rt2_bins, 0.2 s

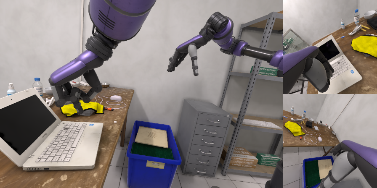R 660 67 332, 0 0 -100, 100 0 0, 168, tips 26 -18 216, 37 182 218, 7 183 219, -22 184 213, -49 181 180. L 702 730 135, 0 -17 -99, -56 -82 14, 0, tips 37 -77 140, 31 -82 217, 10 -77 130, -17 -70 116, -39 -68 104. Camera 172 932 350, 68 -70 -22, -69 -71 13

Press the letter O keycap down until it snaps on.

0 128 128 128 128 128 128 0 128 128 128 128 128 128 128 128 128 128 128 128 128 128 128 132 130 122 136 123 128 255 128 128 128 128 128 128 128 128 128 128 128 128 128 128 128
